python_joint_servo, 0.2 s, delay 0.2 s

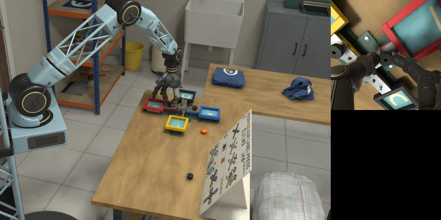R joints -8 49 15 88 -19 46 -75, 777 218 72, 1 -4 -100, -27 96 -4, 20, tips 0 -23 175, 30 101 173, 0 20 177, -30 104 172. Torso joints 545. Base. Camera -28 -1409 1117, 37 77 -52, 92 -39 7
arm.servo_j([-0.135, 0.849, 0.263, 1.539, -0.330, 0.803, -1.301])
arm.gripper.move(0.020)
arm.move_thumb(0.000, -0.023, 0.175)
arm.move_index(0.030, 0.101, 0.173)
arm.move_middle(0.000, 0.020, 0.177)
arm.move_ring(-0.030, 0.104, 0.172)
torso.move(0.545)
base.move(0.000, 0.000, 0.000)

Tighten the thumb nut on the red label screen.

arm.servo_j([-0.258, 0.845, 0.072, 1.510, -0.107, 0.822, -0.632])
arm.gripper.move(0.005)
arm.move_thumb(0.000, -0.006, 0.168)
arm.move_index(0.030, 0.095, 0.176)
arm.move_middle(0.000, -0.006, 0.165)
arm.move_ring(-0.030, 0.101, 0.174)
